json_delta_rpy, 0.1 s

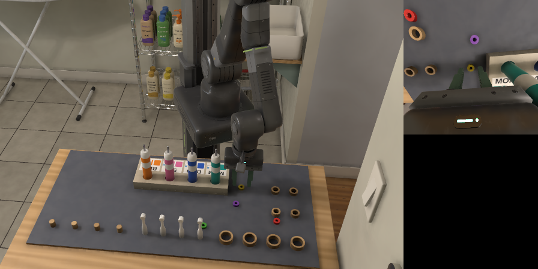R 442 -77 38, 0 0 -100, -43 -90 0, 34. Base. Camera 1273 -495 1026, -72 25 -65, 33 94 0

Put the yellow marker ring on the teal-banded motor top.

{"arm": {"position": {"x": -0.6, "y": -0.7, "z": -5.5}}}
